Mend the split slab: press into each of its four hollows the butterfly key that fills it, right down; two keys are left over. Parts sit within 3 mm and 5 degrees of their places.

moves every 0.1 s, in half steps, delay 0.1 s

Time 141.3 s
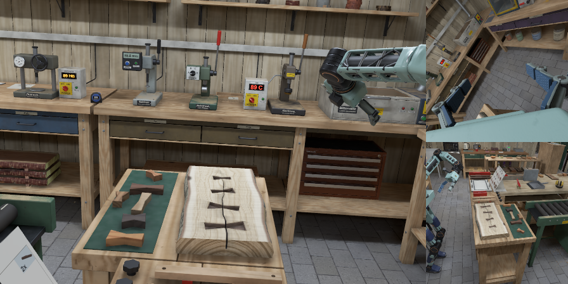C517 R614561565547551572564536432138e625519440

hold
B501499500
B502496501
B504492502
B507489503
B509485504
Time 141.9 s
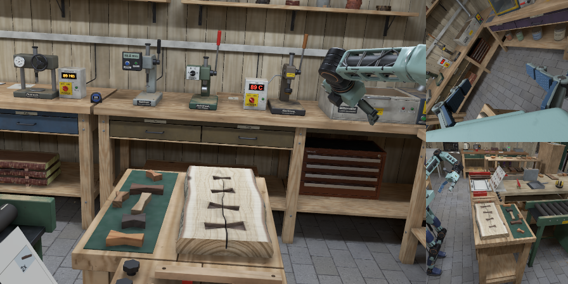C517 R613561566547551572564536432138e625519441

B511481505
B513478506
B515475507
B516473508
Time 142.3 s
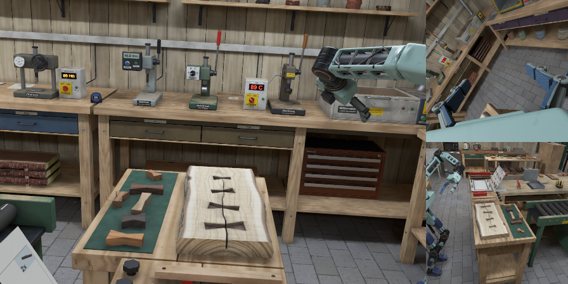C517 R609561574546551573565536433138e623519449

B517470509
B519468509
B520466509
B521464510
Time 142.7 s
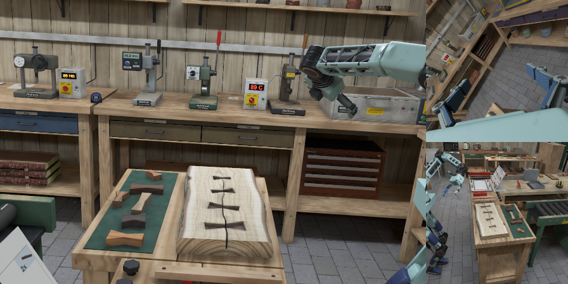C517 R602561586544551574567536435138e619519462

B522463510
B522463510
B523462510
B522463511
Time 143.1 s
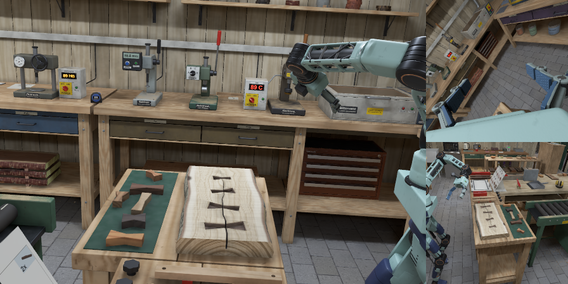C517 R593561602542551575569536437138e614519477

B522463511
B522463510
B521465509
B520465509
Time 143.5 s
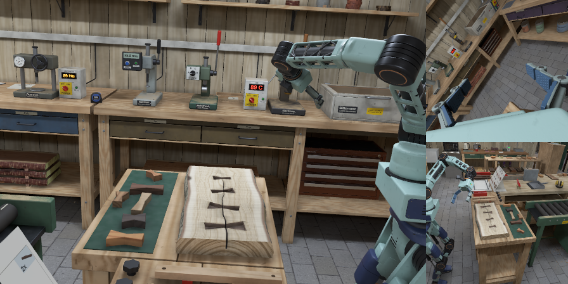C517 R583561617539551576571536439138e608519493

B519468509
B518470509
B516472508
B514475507
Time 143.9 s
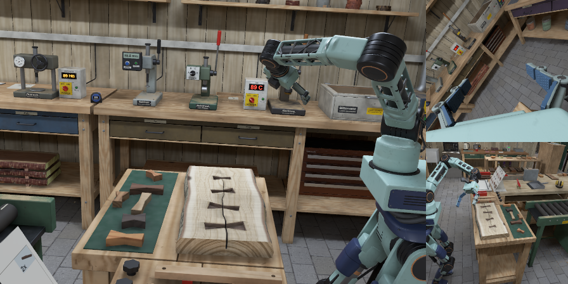C517 R574561629537551577573536441138e603519507

B513478506
B511482505
B509486504
B507489503
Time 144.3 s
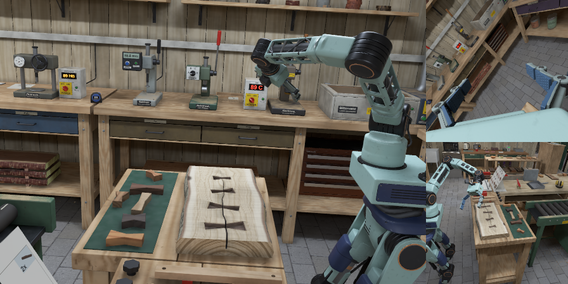C517 R568561638536551578574536443138e599519516

B504493502
B502496501
hold
hold
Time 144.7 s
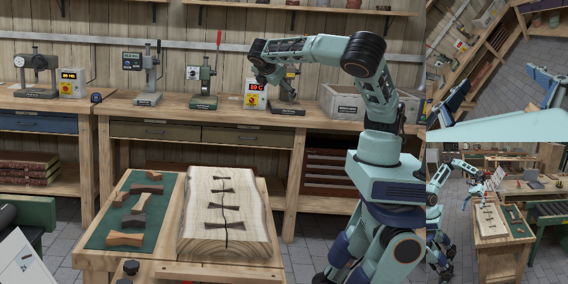C517 R566561641535551578574536443138e597519519

R502496501499500502500
R516474508495504509500
R533450515490510516500
R555436525486514523500
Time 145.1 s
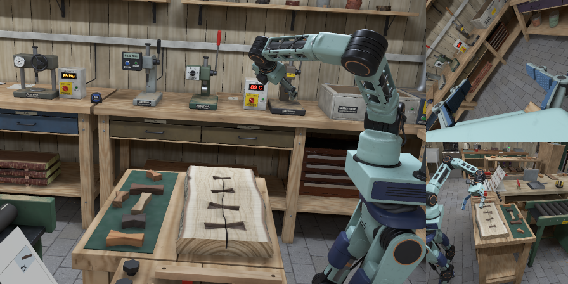C517 R567559642535553577572537442138e599516520

R571434533483518526500e540436543
R581448541481520525500e533440552
R584462544480522523500e529442558
R587480542476522519500e525448563
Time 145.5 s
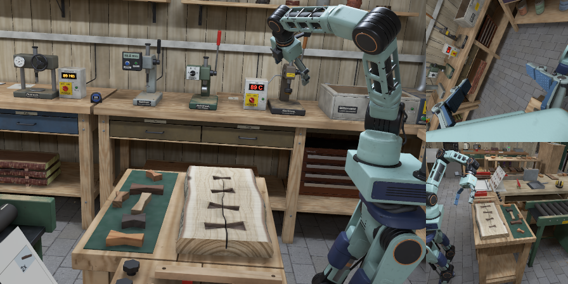C517 R582546648532569565557541429138e607502530

R588496541477524518500e522454567
R586512540475524517500e518458570
R583522537476524515500
R576534530475524512500
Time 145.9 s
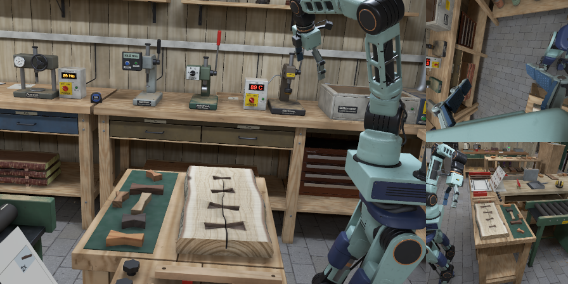C517 R601545657530584545537533413138e613491545

R570544524473526512500
R561552519473526512500e528472584
R553558512475526511500
R543564504475526511500
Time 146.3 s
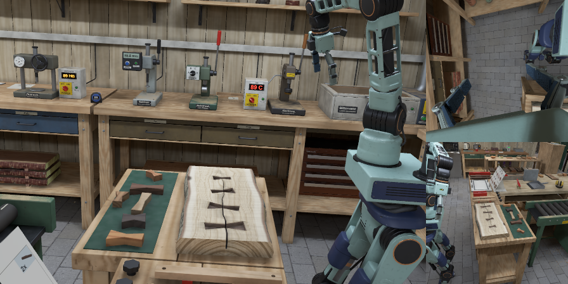C517 R616554663527594520517516403138e619484564

R532566498475526511500
R520566490476528509500
R506564483477530507500
R489564475478532507500e595510594
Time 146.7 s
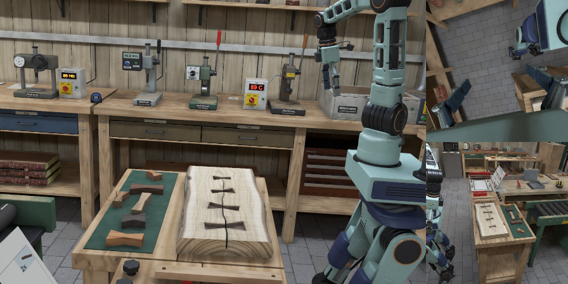C517 R624570662521597494492496400138e643480590

R474560470480532508500e558516573
R455554459482534509500e535516558
R447546457485534507500e521514543
R437540451485536506500e510510533
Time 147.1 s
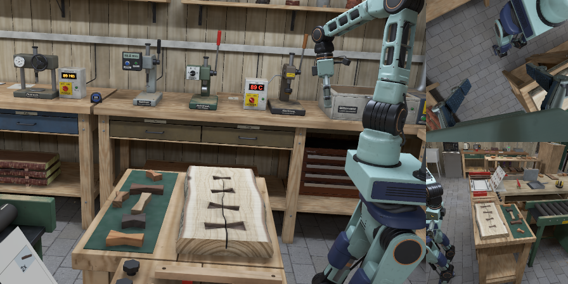C517 R618582655514596477471482406138e651483601

R427532448487536506500e500508525
R419528440487536506500e494504517
R415522439489538507500e490502511
R412516436488538504500
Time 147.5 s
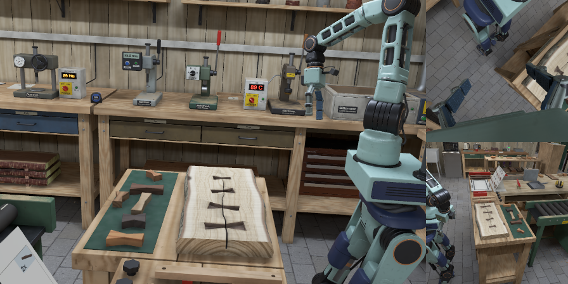C517 R603590644502594466448472419138e652485608

R411512433488538504500
R410510429488536504500
R413508428489536502500
R413504426487538502500
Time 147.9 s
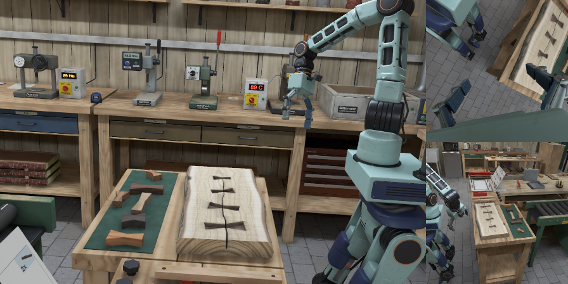C517 R583593629490591459428465440138e648484609

R414502424487538502500e483498494
R417502423487536500500
R420502420485536499500
R420502418485536499500
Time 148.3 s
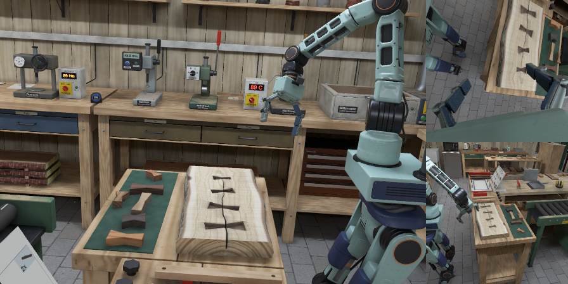C517 R565594612479587455415461466138e643484608

R424500419485536499500
R427500418485536499500
R427500418485536499500e478502501
R427502416484536499500
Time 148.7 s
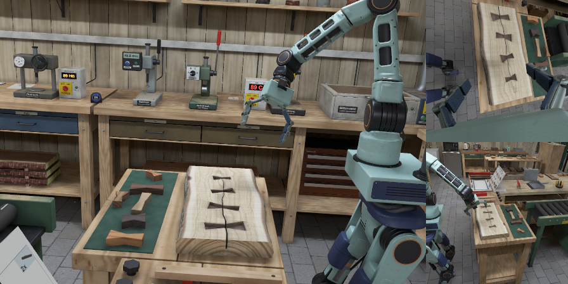C517 R546595592467582453408461498138e636484606

R427500418483536500500
R427500418485536501500
R425500415484538503500
R424500419484536505500
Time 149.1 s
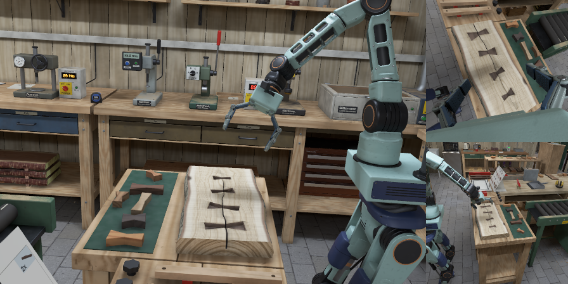C517 R532595576457578454410464524138e630485607

R420498420484536505500
R421498422484536505500
R422498420485536506484
R422502420485536506500e406560546
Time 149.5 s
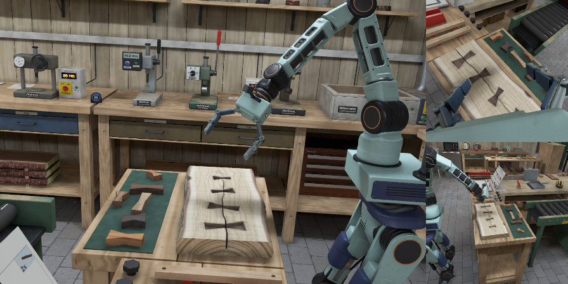C517 R516596558443571459421467552138e618489612

R423508423485536506468e393572540
R425516422486538504500e382580517
R429522423487538502472e382578485
R432532420487538502500e383578458
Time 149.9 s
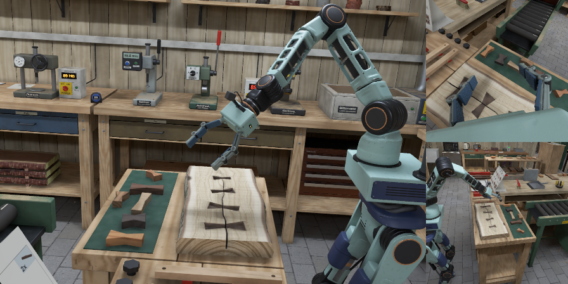C517 R499598540431566469439472574106e595503617

R434538422487538502475
R438544422485538499500
R438548422485538499474
R439552426485536501500
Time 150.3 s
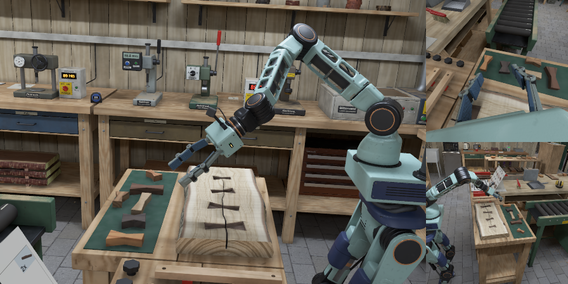C517 R485606523425564482463482591074e572519604

R440554429484534505474
R443556432483534507500e450594407
R447558438485534507500
R457552452489528509500
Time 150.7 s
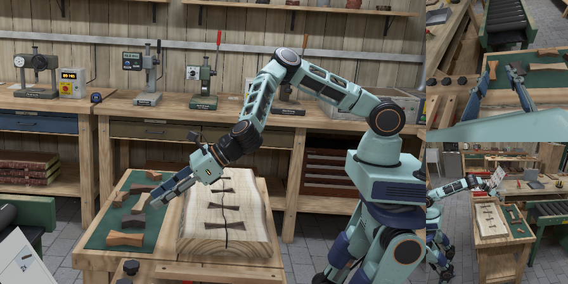C517 R473618506421561495488493599042e558538583

R469540466491520508500
R482520483494512504500
R492504497499504504500
hold
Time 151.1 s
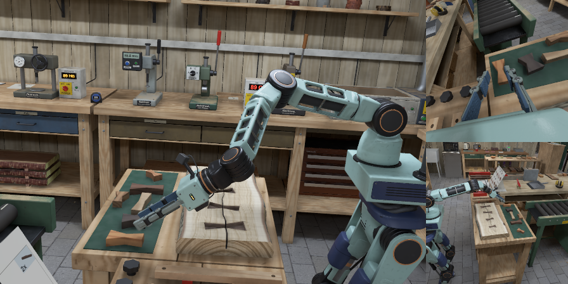C517 R466628498419558504505500600042e555551569

hold
hold
hold
R498498499
hold
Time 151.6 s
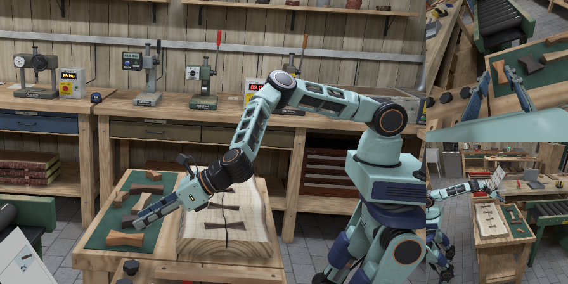C517 R466627498418557504505500600042e555551569

hold
hold
R481514506500498500500
R464528511
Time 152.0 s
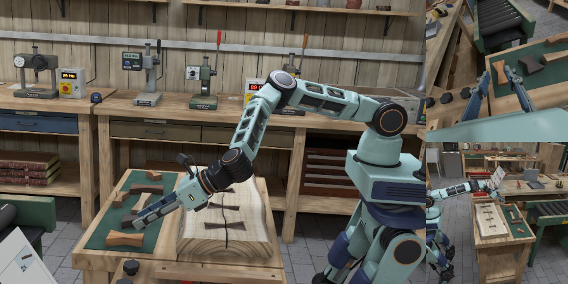C517 R465627498418557504505500600042e555551569

R462534512500498500500
R470530507
R480526504
R487528502500498500500
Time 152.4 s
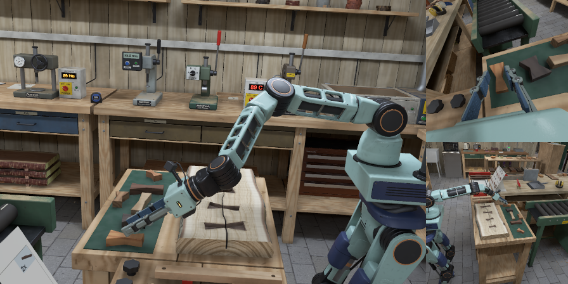C517 R458634500418557503504500600042e554557568

R493520502
R497510503
R497504501
hold
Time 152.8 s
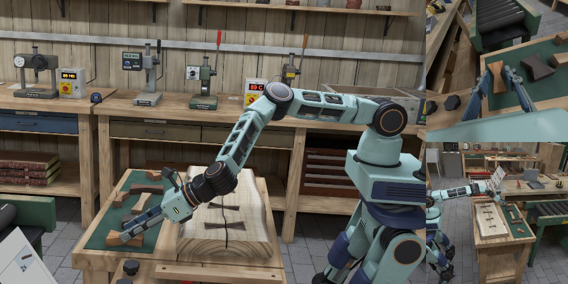C517 R456638500418557502503500600042e553560567

R501500498
R503498499500500500460
R500498500500500500460
R500500500500500500460
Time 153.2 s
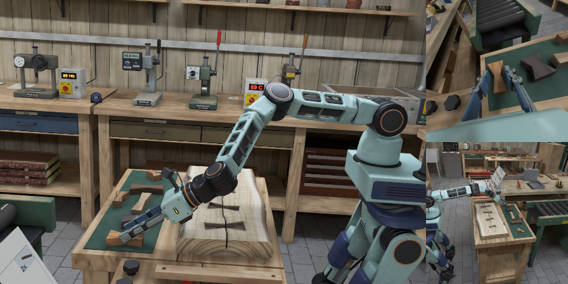C517 R456638500418557502503500600033e553560567

hold
hold
R500500500
R500496500
R500470500
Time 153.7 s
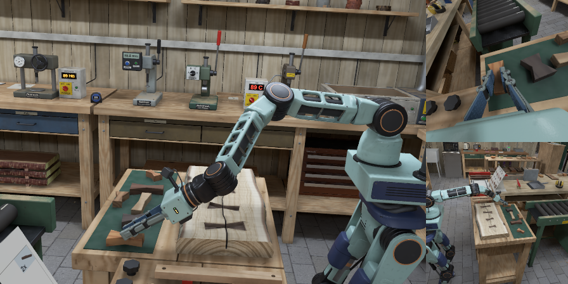C517 R456638500418557502503500600019e553560567

R500438500
R503412503500502500500
R509402503500504500500
R536414512500506500500e512442527
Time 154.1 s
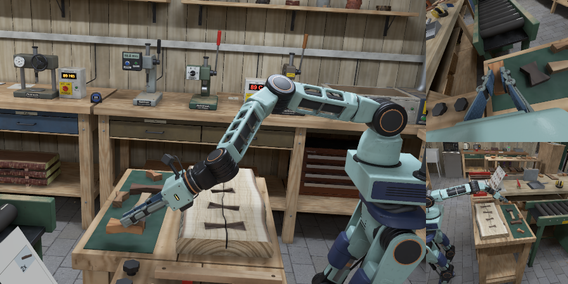C517 R456626500418557503503500600019e554553569

R566436525500508500500
R588464532500506500500
R598488536501506498500
R601502539501506498500
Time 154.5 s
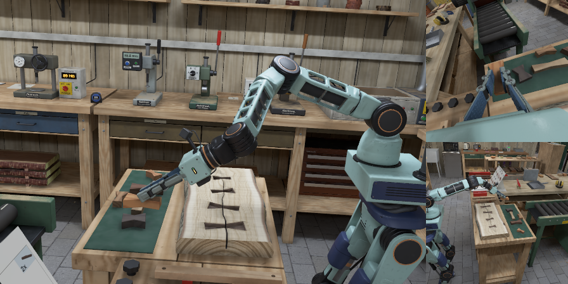C517 R469612505418557506507500600019e557539577

R602502537500506500500
R602502537502506501500e515470524
R601502539503508499500e514472522
R603504539501508498500e513474517
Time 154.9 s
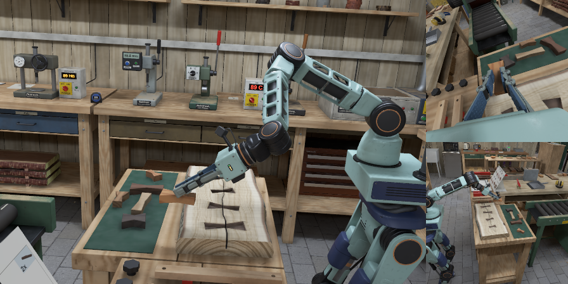C517 R492612513418557508510500599019e561531584

R602502537e514474513
R590506533501506498500e511482506
R575508528501506498500e506490500
R551520518
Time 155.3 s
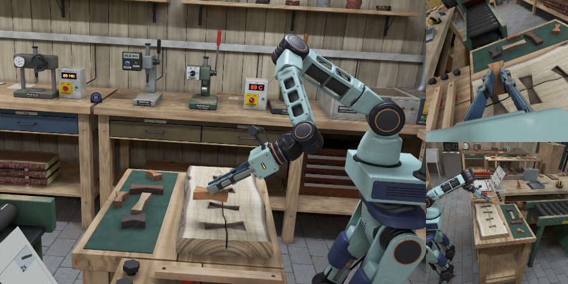C517 R513612522419557512514500599019e564525587

R530530510500504500500
R515538505
R506536502
R502524501
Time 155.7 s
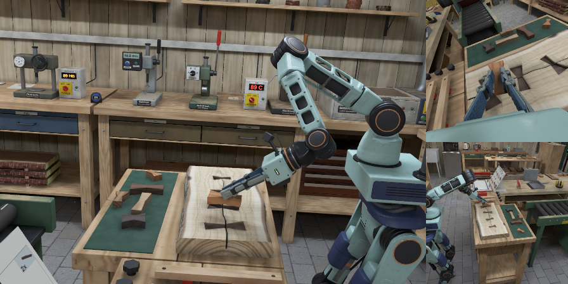C517 R521619525419557514517500599019e562528585

hold
hold
hold
R499502521496498499500
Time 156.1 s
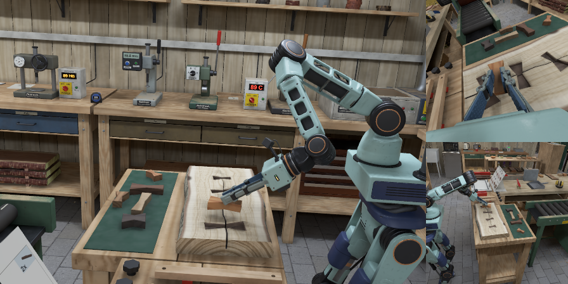C517 R521621524419557514517500599019e562529585

R500504542492498497500
R500504555492498497500
R500506555492500497500
R500506551492500497500e518494563
